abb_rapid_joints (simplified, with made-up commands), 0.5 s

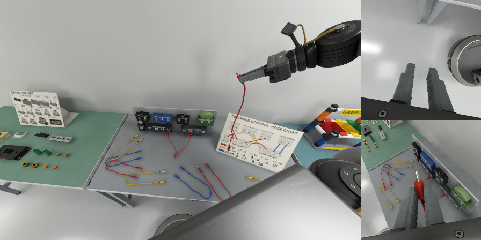R joints 81 92 -36 129 -67 24 106, 423 -393 607, 62 53 -58, 65 -76 0, 11. L joints 25 109 -44 117 -52 11 81, 330 582 341, 22 -12 -97, -48 -88 0, 20. Torso joints 917. Base. Head -21 46. Camera 125 -30 812, 65 -25 -72, -37 -93 0
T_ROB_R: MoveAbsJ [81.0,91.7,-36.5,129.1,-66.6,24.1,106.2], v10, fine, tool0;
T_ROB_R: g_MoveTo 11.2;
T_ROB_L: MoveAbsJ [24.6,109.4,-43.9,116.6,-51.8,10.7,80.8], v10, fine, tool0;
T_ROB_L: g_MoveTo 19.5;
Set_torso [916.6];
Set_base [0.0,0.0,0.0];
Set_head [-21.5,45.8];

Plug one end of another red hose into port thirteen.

T_ROB_R: g_MoveTo 0.0;
